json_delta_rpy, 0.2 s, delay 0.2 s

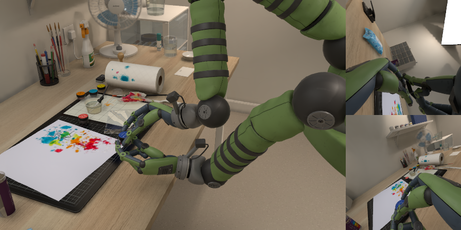R 605 -409 147, 79 -20 -58, -19 -98 7, 23, tips 17 13 146, 15 66 144, 6 35 80. L 604 -416 127, 41 -88 24, -91 -41 5, 20, tips 16 -16 147, 16 -65 144, 7 -37 68. Camera 821 330 646, -37 -78 -50, -90 43 1

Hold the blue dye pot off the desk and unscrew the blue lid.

{"right": {"position": {"x": -0.1, "y": -0.2, "z": 0.4}, "rotation": {"roll": 0.1, "pitch": 0.0, "yaw": 8.4}, "grip": 0.04, "middle": {"middle_x": 0.8, "middle_y": 0.4, "middle_z": -1.4}}, "left": {"position": {"x": 0.0, "y": 0.1, "z": 0.0}, "grip": 0.04}}
